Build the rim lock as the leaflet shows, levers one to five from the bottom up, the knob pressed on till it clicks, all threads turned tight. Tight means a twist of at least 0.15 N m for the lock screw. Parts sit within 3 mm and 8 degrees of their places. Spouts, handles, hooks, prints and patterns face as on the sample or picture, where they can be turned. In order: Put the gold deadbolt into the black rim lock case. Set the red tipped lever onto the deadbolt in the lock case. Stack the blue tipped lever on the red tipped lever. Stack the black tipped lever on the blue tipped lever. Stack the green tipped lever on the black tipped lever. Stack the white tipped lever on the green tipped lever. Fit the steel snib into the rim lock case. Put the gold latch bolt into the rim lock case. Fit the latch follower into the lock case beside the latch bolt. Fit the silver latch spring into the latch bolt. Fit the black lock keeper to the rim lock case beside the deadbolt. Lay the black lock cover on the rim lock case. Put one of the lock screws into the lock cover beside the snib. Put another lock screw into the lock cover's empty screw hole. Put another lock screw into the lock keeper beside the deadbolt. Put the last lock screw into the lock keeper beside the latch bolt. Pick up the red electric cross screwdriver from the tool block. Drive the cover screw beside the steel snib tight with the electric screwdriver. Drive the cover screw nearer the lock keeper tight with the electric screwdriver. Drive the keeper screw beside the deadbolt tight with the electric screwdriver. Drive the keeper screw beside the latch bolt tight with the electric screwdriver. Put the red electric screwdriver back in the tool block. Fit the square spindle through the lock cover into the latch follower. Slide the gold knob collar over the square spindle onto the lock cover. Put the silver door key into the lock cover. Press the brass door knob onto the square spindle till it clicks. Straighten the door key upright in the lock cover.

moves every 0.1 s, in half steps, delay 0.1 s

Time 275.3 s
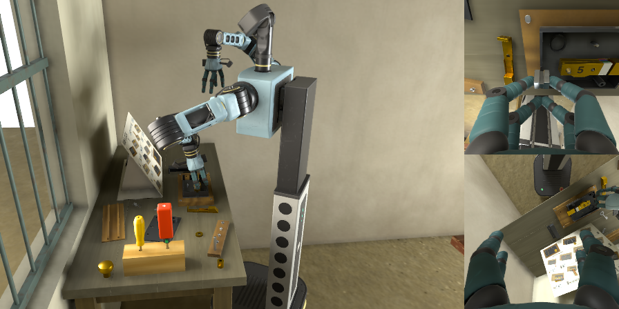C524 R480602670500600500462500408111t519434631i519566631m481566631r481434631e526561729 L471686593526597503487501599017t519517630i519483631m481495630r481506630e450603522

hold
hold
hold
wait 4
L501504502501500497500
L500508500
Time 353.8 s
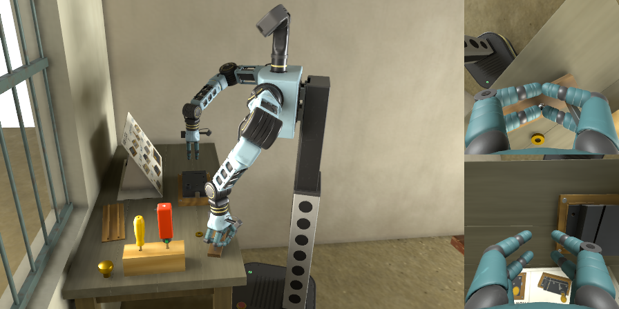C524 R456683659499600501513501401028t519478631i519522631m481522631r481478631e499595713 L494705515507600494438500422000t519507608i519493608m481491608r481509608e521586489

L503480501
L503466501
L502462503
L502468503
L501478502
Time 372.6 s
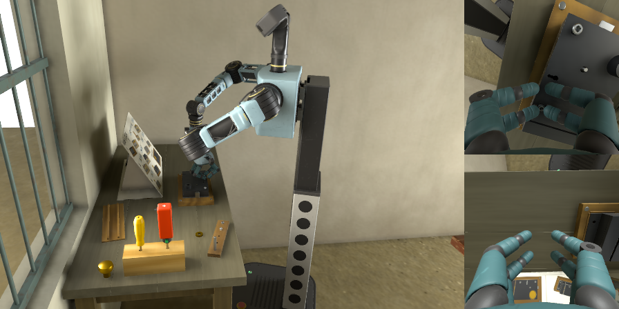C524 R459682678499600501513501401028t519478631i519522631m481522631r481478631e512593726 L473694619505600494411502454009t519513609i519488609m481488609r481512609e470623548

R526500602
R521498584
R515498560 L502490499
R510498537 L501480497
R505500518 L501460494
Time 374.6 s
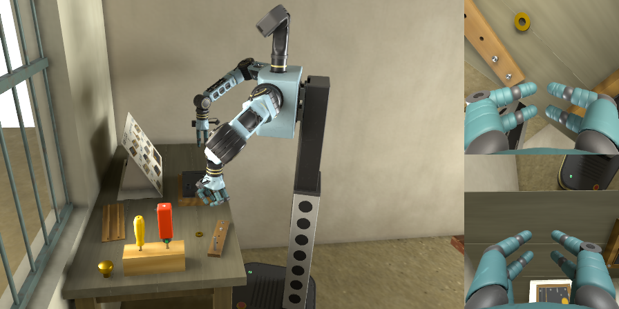C524 R464683699499600501513501401028t519478631i519522631m481522631r481478631e523592734 L485693555495600494431500572012t519514609i519486609m481486609r481513609e505597493

L520508399498558501500
L516510418498548501500
L511516447500530500500
L506520472500516500500
hold
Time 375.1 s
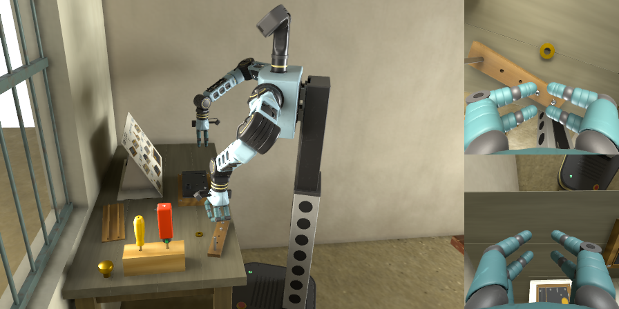C524 R464683699499600501513501401028t519478631i519522631m481522631r481478631e523592733 L488696536493600497462500592012t519514609i519486609m481486609r481513609e520589489

hold
hold
L503500501
R503498501
hold
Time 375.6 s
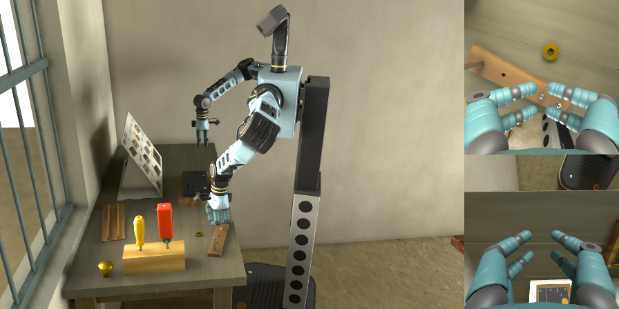C524 R464683699499600501513501401028t519478631i519522631m481522631r481478631e523592734 L488697535493600497463500593012t519514609i519486609m481486609r481513609e519589489

hold
L501506502
L501514502
L500526500499500503500
L500536500
L501534502
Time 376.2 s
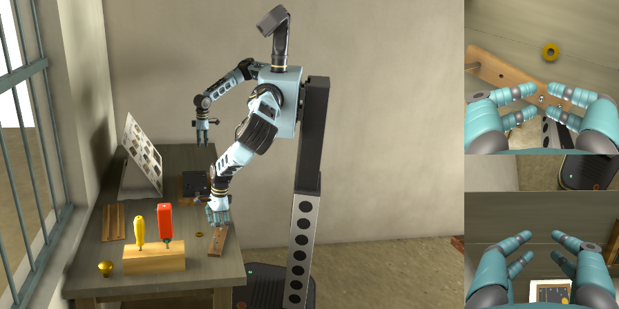C524 R464682699499600501513501401028t519478631i519522631m481522631r481478631e523592734 L488700535492600496463500593012t519514609i519486609m481486609r481513609e516592490

L501526502
L503514501
hold
hold
hold
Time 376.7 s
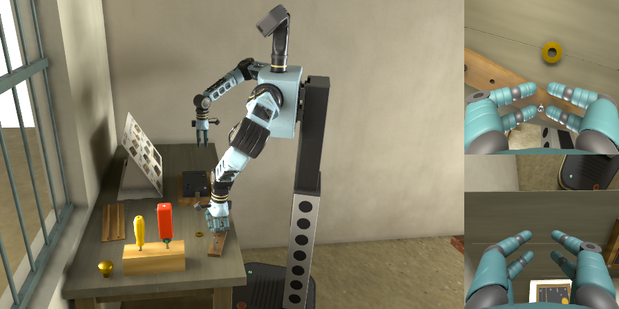C524 R464682699499600501513501401028t519478631i519522631m481522631r481478631e523592734 L488705536492600496463500593012t519514609i519486609m481486609r481513609e513594490

Lt500495500i500505500m500505500r500495501
hold
Lt500495500i500505500m500505500r500495500
Lt500495500i500505500m500500499r500500499
Lt500495500i500505500m500499499r500501499
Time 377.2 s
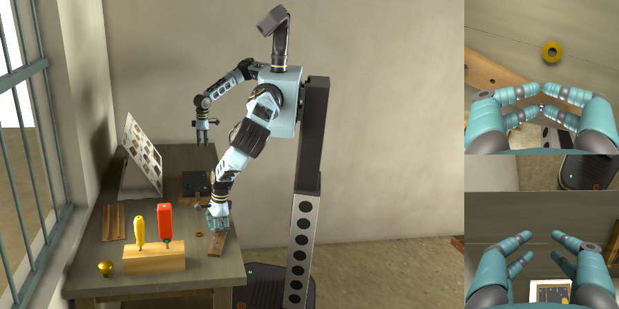C524 R464682699499600501513501401028t519478631i519522631m481522631r481478631e523592734 L488705536492600496463500593000t519508609i519492609m481489610r481510610e513594490

Lt500499499i500502499m500504498r500496498
L500498500t500500498i500502497m500506497r500494497
L500492500t500501498i500500497m500504498r500496498
L502486499
L503474501i500500499
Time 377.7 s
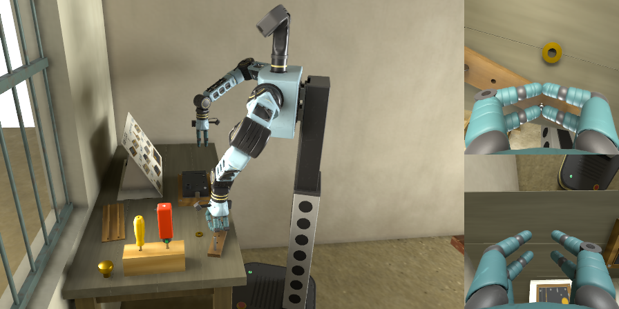C524 R464683699499600501513501401028t519478631i519522631m481522631r481478631e523592734 L488704536492600496463500593000t519508608i519493608m481491608r481508608e514593490

L503464501t500499499i500502499m500503498r500497498
Re501500497 L503464501e532486494
L502472499
Lt500500501i500500501m500502499r500498499
Li500500501
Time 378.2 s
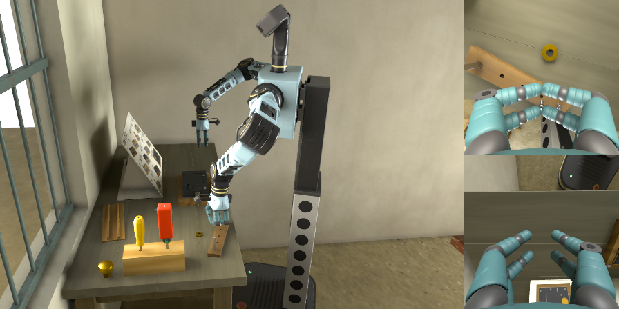C524 R464682699499600501513501401028t519478631i519522631m481522631r481478631e523592734 L488697536491600496463500593000t519507608i519493608m481491608r481508608e520590489

L500498500i500501500
Lt500498499i500502498m500503498r500497498
hold
Li500502498m500504498r500496498
Lt500499500i500501500m500502499r500498499
L498496508500504500500
L495492518500508500500
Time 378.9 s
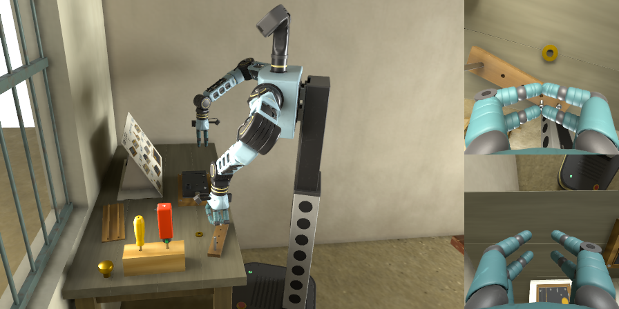C524 R464682699499600501513501401028t519478631i519522631m481522631r481478631e523592734 L488697536491600496463500593000t519507608i519494608m481491609r481508608e520590489

L485486536500518500500t500500499
L476480554500526500500i500501499
L463472574500536500500
L455466589500544500500
L451462601500550500500t500499500
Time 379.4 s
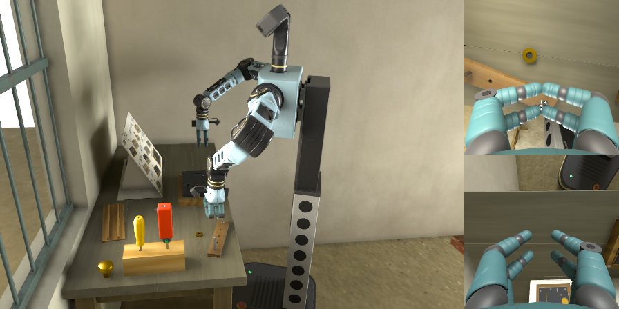C524 R464682699499600501513501401028t519478631i519522631m481522631r481478631e523592734 L482693546491600498481500598000t519507608i519494608m481491609r481508608e510594491

L451460608500554500500
L457466614500554500500
L464472617500554500500e392524565
L474482622501554502500e393522577
L483488624501554502500e399522590
